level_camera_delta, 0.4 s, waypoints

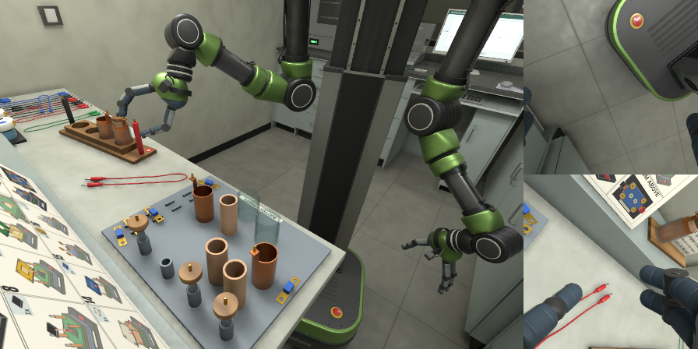R -288 270 599, -71 59 -38, -67 -73 12, 49, tips 0 -33 145, 12 33 146, -12 32 147. L 537 663 521, -5 99 14, -42 -15 90, 126, tips 0 75 145, 12 -74 147, -12 -74 147. Base. Camera 1337, 3 56 83, 100 -6 0

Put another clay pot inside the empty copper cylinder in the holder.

R579508407455532439499t500500500i500499500m500500501 L500500500 B500500500
